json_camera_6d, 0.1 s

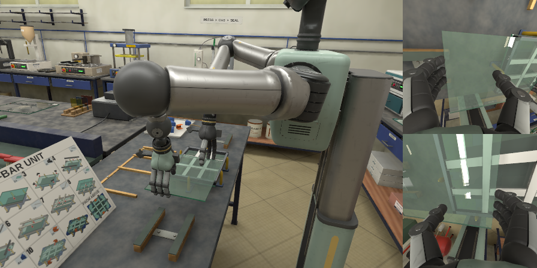R 17 106 1061, -9 99 12, 26 -9 96, 91, tips 0 -55 145, 23 53 147, 0 53 147, -23 53 147. L -120 168 890, 4 82 57, 27 -56 79, 90, tips 0 55 145, 23 -53 146, 0 -53 146, -23 -53 147. Base. Camera 1456, 3 -93 -36
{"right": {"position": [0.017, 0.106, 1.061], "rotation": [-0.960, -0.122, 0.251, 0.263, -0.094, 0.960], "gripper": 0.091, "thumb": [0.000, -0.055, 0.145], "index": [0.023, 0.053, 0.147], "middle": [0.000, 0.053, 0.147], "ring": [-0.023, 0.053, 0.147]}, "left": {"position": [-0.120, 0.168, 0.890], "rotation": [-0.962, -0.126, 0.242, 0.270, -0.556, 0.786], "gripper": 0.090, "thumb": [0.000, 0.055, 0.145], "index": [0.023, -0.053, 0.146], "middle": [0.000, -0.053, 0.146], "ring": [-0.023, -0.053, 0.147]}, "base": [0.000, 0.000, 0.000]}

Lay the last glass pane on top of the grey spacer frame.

{"right": {"position": [0.026, 0.088, 1.102], "rotation": [-0.962, -0.123, 0.243, 0.254, -0.081, 0.964], "gripper": 0.076, "thumb": [0.000, -0.055, 0.145], "index": [0.023, 0.042, 0.147], "middle": [0.000, 0.043, 0.147], "ring": [-0.023, 0.043, 0.147]}, "left": {"position": [-0.104, 0.145, 0.942], "rotation": [-0.962, -0.127, 0.241, 0.270, -0.576, 0.772], "gripper": 0.075, "thumb": [0.000, 0.055, 0.145], "index": [0.023, -0.044, 0.147], "middle": [0.000, -0.043, 0.147], "ring": [-0.023, -0.044, 0.147]}, "base": [0.000, 0.000, 0.000]}
